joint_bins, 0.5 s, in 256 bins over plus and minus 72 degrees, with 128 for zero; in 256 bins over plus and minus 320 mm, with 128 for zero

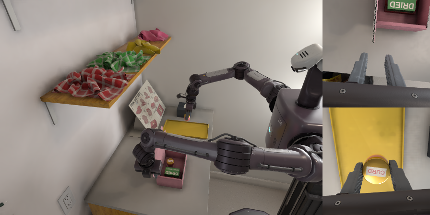R joints 106 59 -117 81 -68 7 110, 562 -414 110, 17 1 -99, 3 -100 0, 42. L joints 109 22 -129 54 -61 47 42, 649 186 177, 0 -31 -95, -100 -2 1, 28. Torso joints 761. Base. Camera 433 752 911, 22 -82 -53, -97 -23 -5

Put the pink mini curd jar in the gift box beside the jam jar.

127 110 136 145 123 123 162 87 128 128 128 128 128 128 128 65 128 128 128 128
